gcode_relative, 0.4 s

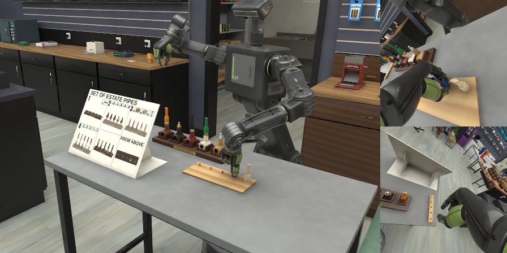R 382 -276 353, 0 0 -100, 100 0 0, 6, tips 15 32 124, 15 62 125, 7 44 74, -10 40 66, -21 39 59. L 434 350 30, 0 1 -100, 65 76 0, 11, tips 16 -35 123, 23 -60 125, 6 -62 125, -10 -40 62, -21 -40 56. Base. Camera 1250 1250 642, -53 -78 -34, -83 56 1

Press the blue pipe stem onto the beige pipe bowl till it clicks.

T1 G91 G1 X0.0 Y0.0 Z0.0 A0.0 B0.0 C0.0 S5.7
T2 G91 G1 X0.3 Y-1.1 Z11.0 A0.0 B0.0 C0.0 S0.0
T2 M100 (ring) 0.1 -0.4 -3.6
T2 M100 (little) -0.6 0.0 -2.1
